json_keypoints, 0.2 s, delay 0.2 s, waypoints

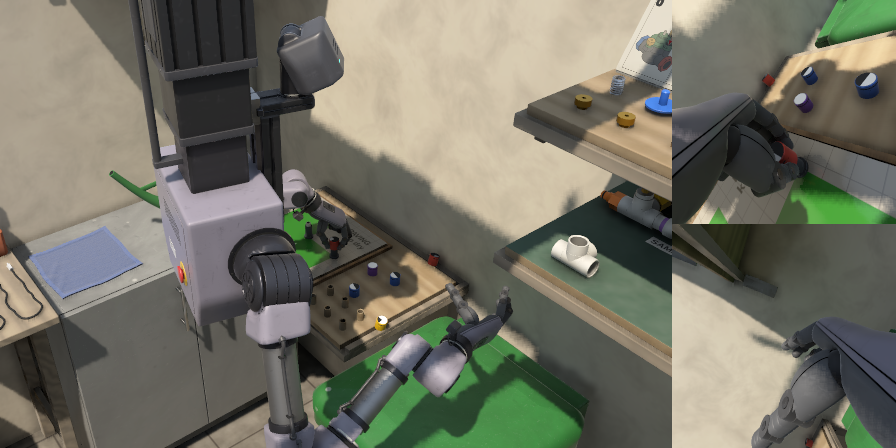R 480 -196 372, 36 91 21, 93 -32 -19, 96, tips 15 -12 123, 26 105 124, 5 106 125, -16 106 122, -40 102 103. L 429 437 81, 2 0 -100, -92 39 -2, 18, tips 16 -32 123, 22 -63 124, 5 -67 124, -12 -43 56, -28 -41 51. Base. Camera -276 -1206 1385, 33 76 -57, 92 -40 0
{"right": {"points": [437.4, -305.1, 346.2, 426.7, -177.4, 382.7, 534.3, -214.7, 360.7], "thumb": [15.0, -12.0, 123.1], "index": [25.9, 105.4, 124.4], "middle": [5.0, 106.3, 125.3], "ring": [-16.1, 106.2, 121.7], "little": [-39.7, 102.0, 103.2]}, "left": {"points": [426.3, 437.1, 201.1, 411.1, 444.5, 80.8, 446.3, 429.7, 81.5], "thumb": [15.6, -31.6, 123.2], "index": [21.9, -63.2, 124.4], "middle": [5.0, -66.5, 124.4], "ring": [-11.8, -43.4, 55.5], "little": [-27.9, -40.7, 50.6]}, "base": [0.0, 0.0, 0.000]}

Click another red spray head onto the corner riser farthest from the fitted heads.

{"right": {"points": [436.4, -306.7, 347.4, 425.0, -178.6, 382.3, 532.7, -215.6, 360.6]}, "left": {"points": [427.9, 437.8, 202.9, 417.3, 443.0, 82.9, 439.0, 433.8, 82.9], "thumb": [22.9, -78.7, 93.7], "index": [20.0, -38.6, 113.7], "middle": [5.0, -39.7, 111.6], "ring": [-11.6, -43.5, 55.6], "little": [-27.5, -39.9, 50.6]}, "base": [-0.1, -0.1, 0.000]}
